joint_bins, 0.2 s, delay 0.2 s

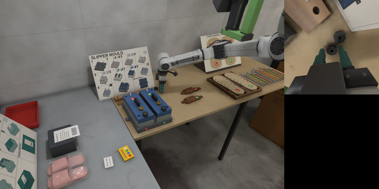R joints 12 67 -102 75 70 -73 2, 879 215 -1, 0 0 -100, 91 -41 0, 40. Torso joints 490. Base. Camera -56 762 717, 75 -32 -58, -39 -92 1

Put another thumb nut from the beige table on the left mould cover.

127 128 128 127 128 128 127 54 128 128 128 128
